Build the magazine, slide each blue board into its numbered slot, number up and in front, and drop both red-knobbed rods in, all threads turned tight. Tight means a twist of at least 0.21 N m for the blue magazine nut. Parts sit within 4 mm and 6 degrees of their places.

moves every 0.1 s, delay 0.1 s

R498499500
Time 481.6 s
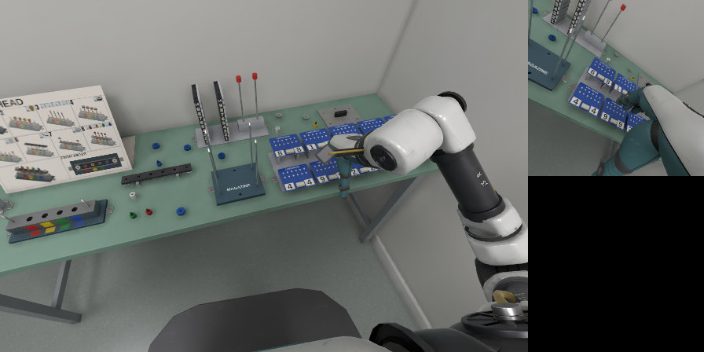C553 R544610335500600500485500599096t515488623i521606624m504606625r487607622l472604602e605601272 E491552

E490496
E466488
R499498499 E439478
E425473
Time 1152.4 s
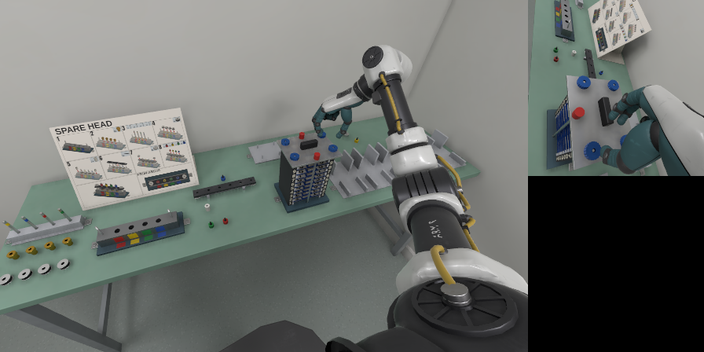C546 R555609397500600500403500526038t515520624i524573625m506574625r490540566l479539559e579586319 E472545

R505519497
R499516498
R499513498
R499507498
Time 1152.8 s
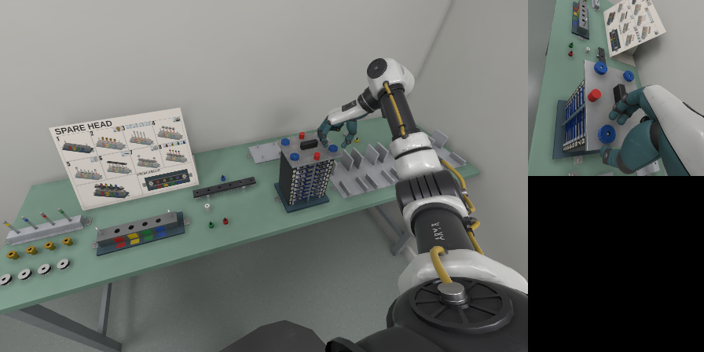C546 R557617396500600500402500520038t515520624i524573625m506574625r490540566l479539559e579588318 E472545

hold
hold
Rt500504501i500495500m500496501
hold
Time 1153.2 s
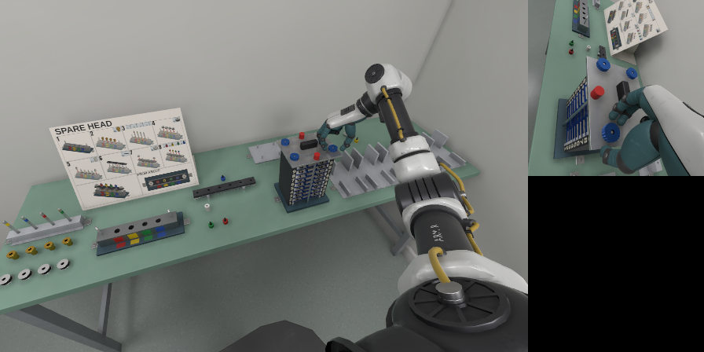C546 R557618396500600500402500521036t515521624i524572625m506572625r490540566l479539559e579588317 E472545

R499498499500501500500i500495500m500496500
R499498499t500505500i500495500m500495500
R499498499500501500500t500506500i500495500m500495500
R499498498500501500500i500495500m500495500
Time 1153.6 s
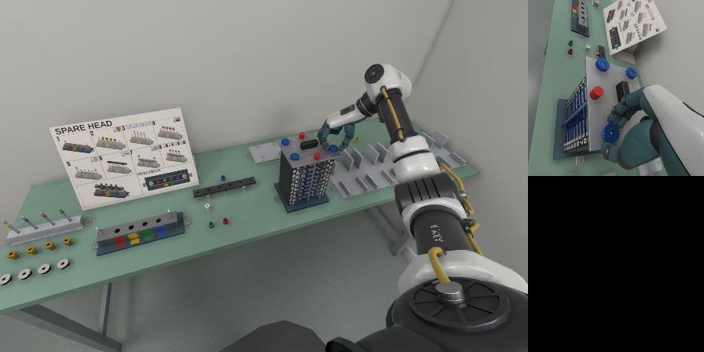C546 R557618397500600500402500522025t515526625i524566626m506566625r490540566l479539559e579588317 E472545

Rt500500499i500499500m500495500
R499498498500502500500m500495500
R499498499500506500500t501510498i499495499m500497499
R500498498500511500500t502525493i498488497m500492496r500500498l500501498
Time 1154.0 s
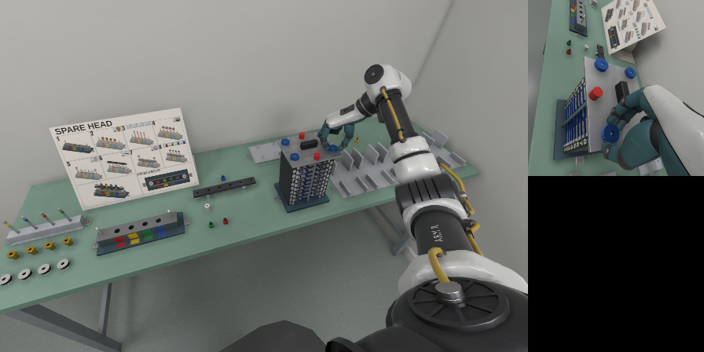C546 R557618397500600499403500525023t515525624i524564626m506562626r490540566l479539559e580589317 E472545

R500498498501516500500t502527492i498488496m500491495r500500497l501500497
R499498498501520500500t503527491i498487496m499490495
R499498498500519500500t506528490i498486495m499488494r500500497l501500497
R499498499500515500500t508531488i498485495m499487494r500500497
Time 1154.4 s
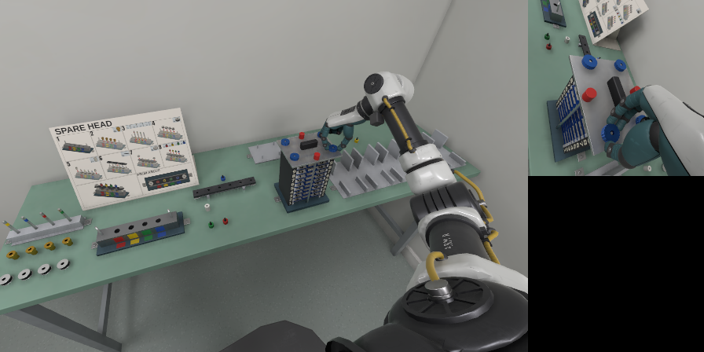C546 R557618397500600500412500547019t511529624i524563625m506563625r490540563l479539556e587590311 E472545

R499498499500509500500t510534486i497483494m499484493l500500498
Rt510537484i497482493m499483492r500500497l500500498
Rl500500498
Rt510537483i496481492r500501497l500501498
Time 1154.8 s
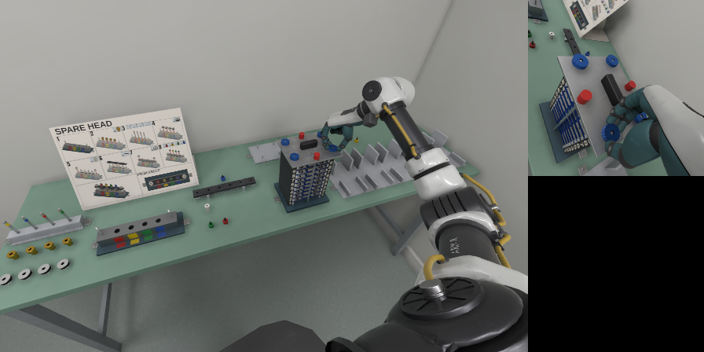C546 R557618397500600500416500554017t512530624i525563625m504561625r490540559l479539554e589590309 E472545

Rl500501498
R498498499500503500500
R498498499500509500500t511537483r500501499l500501499
R498498499500513500500
R499498499500515500500
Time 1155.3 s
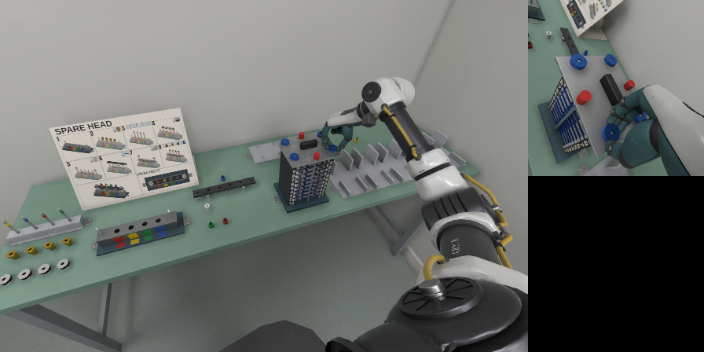C546 R557618396500600500420500560017t511529624i524563625m504561625r490541557l479541552e591590307 E472545

R499498499500512500500t513537483r499501499l500501499
R498498499500507499500
hold
hold
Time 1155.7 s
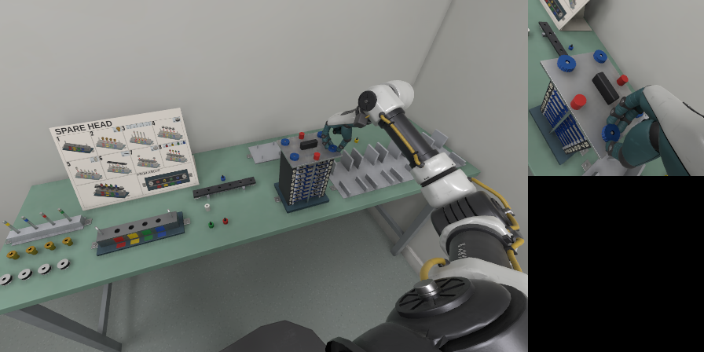C546 R557618397500600499429501570017t510530624i524563625m504561625r490542556l478542551e593590306 E472545

hold
R499498499501504500500
R499498499501507500500t515537483i497480492m501485493r500501499
R499498499500509500500
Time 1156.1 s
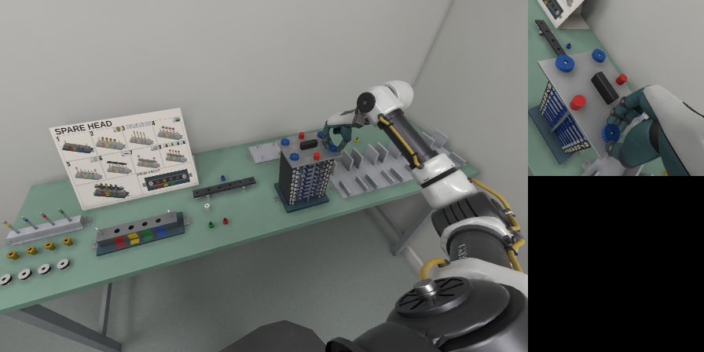C546 R557618396500600500432500573017t511530624i524563625m504561625r490542556l478542551e594589305 E472545

R499498499500509500500
R498498499500507500500
Rt516537482i494480491
hold
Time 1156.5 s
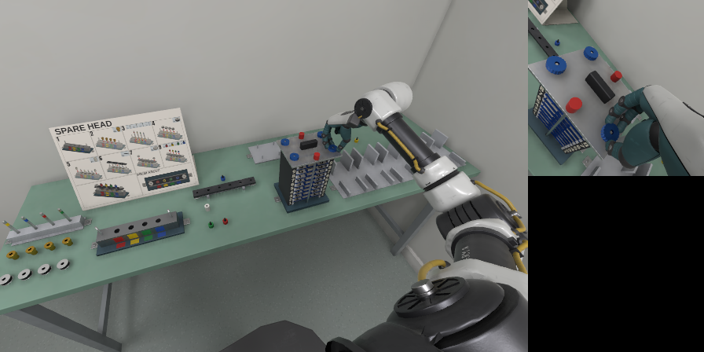C546 R557618397500600500438500579016t511530624i526563625m505560624r490543555l478542550e594590304 E472545

hold
Ri497477491m501489494
R496498497500499500500t508520494i499488496m501495497
R496498497500497500500t499500500i501500500m499500500
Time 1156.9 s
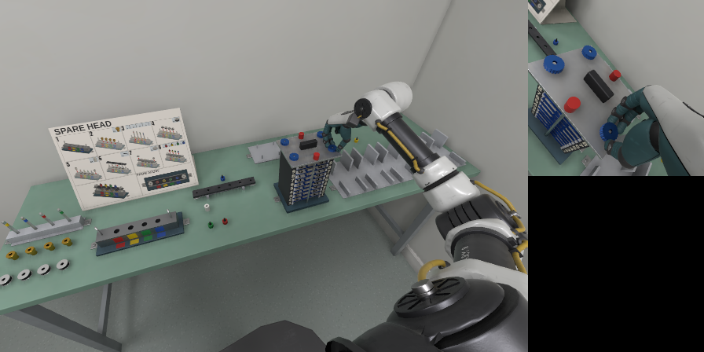C546 R557618397500600500438500579017t513530624i523565625m505559624r490543555l478542550e594589304 E472545

R496498496500495500500t499498500i500502500m499502500
R496499496500495500500t500496500i500504500m499504500
R497499497500490500500t503493500i500508500m500509500r500499502l500499501
R499499498500482500500t504494500i500505500m501510500r500498506l501498505
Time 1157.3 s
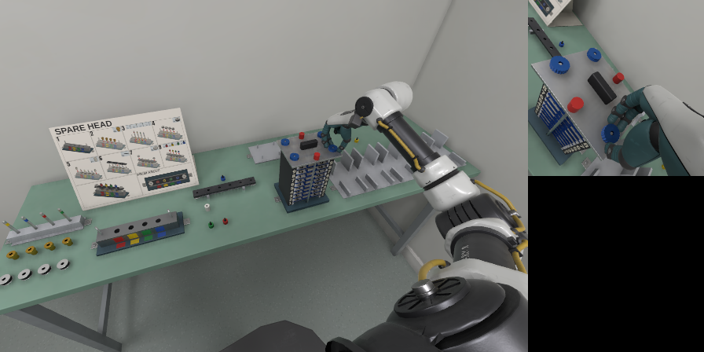C546 R557618396500600500432500573027t512525624i523569626m504564624r490542556l478542551e594589305 E472545

R501499499500471500500t504496500i500502500m502509501r500499505l500499504
R501499500499461500500t502500500m502503501r500499503l501498504
R499499500500458500500r500499505l500499504
R497498499500462500500r500499505l501499504
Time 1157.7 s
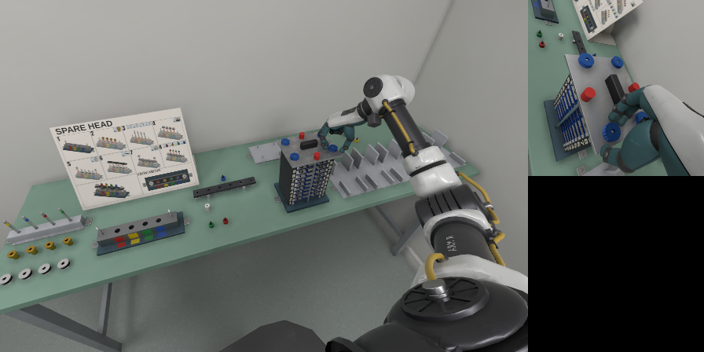C546 R557618397500600500406500534035t515522624i523571626m506572625r490540562l478539556e583590314 E472545

R498498498500472500500t500501500
R498497497500485500500
R499498497l500500501
hold
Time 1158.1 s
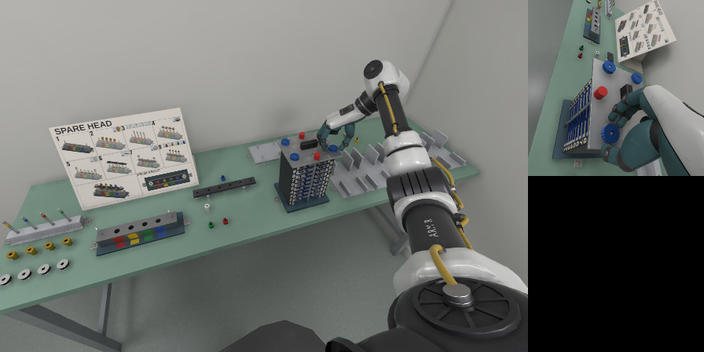C546 R557618396499600500400499509033t515523624i523571626m506569625r490540565l479539559e575587320 E472545

Rm500503500
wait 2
Rt500505500i500495500m500497501
hold
R499498499500501499500i500494500m500496500
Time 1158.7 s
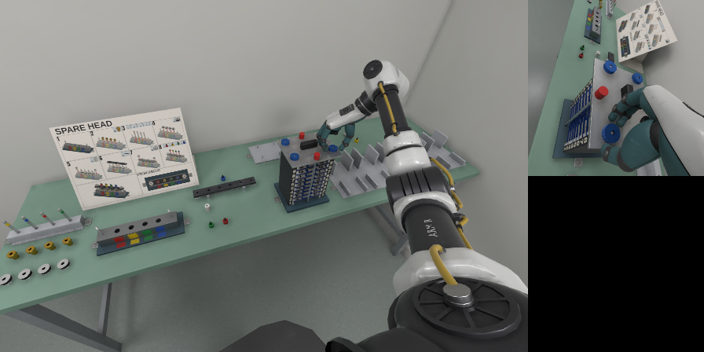C546 R557618396500600500400500509029t515525624i523569626m506569625r490540566l478539559e574587321 E472545

Rt500499500i500494500m500494500
R499497498500501500500i500494500
R500497498500501500500i500499500m500495500
Rm500494500
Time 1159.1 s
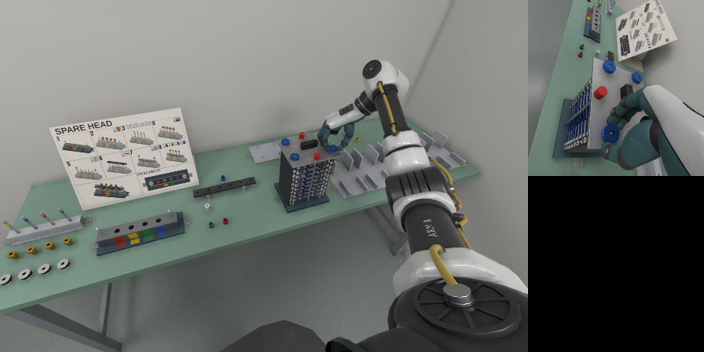C546 R557618397500600500400500510024t515524624i524563626m506563626r490540566l478539559e575587320 E472545

R501498498500502500500t500501500i500497499m500499499
R500498498500506500500t501515496i499490497m500493496r500500499l500500499
R500498498500511500500t502527492i498484495m499488494r500500497l501500497
R501497498500516500500t504537485i497479492m499482491
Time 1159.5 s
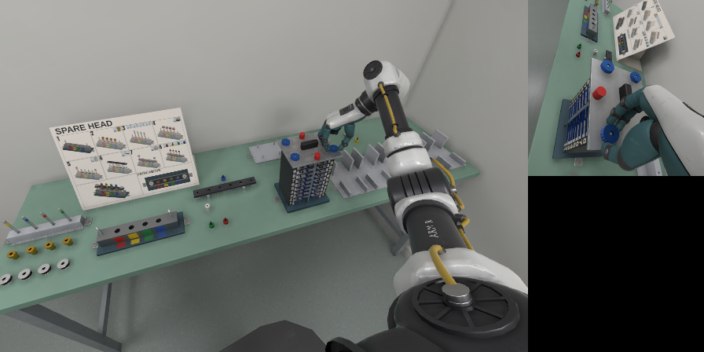C546 R557618397500600499401500515021t515526624i524562626m507562625r490540565l478539559e577588318 E472545

R501497498500520500500r500500497
R500497497500519500500i496479492m499482491r500500497l501501497
R499497497501515500500
R499497497501508500500t508535485r500500497
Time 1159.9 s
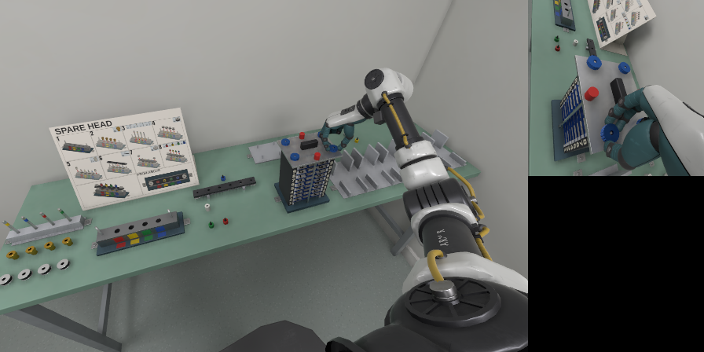C546 R557618396500600499408500539017t511528624i527560625m507561625r490540561l479539555e585590312 E472545

Rt510535485r500501497l500500498
R499498498500501500500
Rt512535485r500501498l500500498
hold
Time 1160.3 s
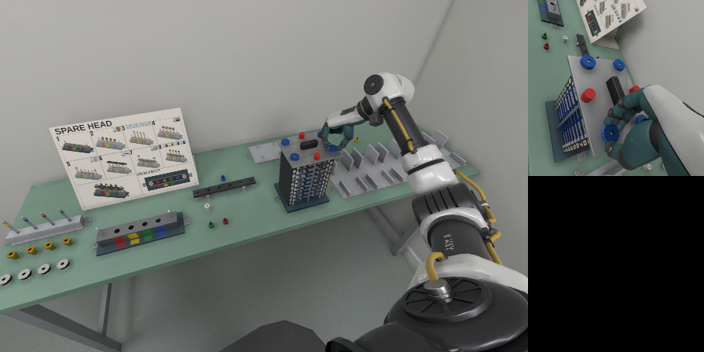C546 R557618396500600500410500544017t511528624i527560625m507561625r490541558l479540553e586590311 E472545

R500497498500503500500t512535484i493480491r500501498l500501499
R500497498500508500500
R499498497500512500500t513535484i493479491
R500497498500514499500r499501499l500501499
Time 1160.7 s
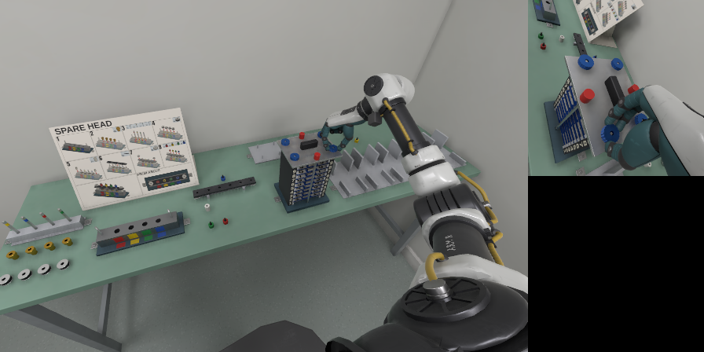C546 R557618396499600500413500550018t511528624i525561626m507561625r490542557l479541552e589590309 E472545

R500497498500511500500
R500498498500506500500t515536484r499502499
hold
hold
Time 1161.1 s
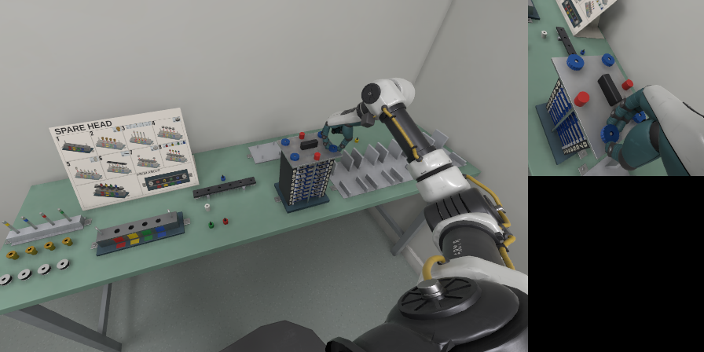C546 R557618396500600500419500559018t511528624i523562626m507561625r490543556l478542551e591589307 E472545

R499498497500504500500
R499498497500508500500t516536484m498483492
R499498497500510500500
R499498496499509500500
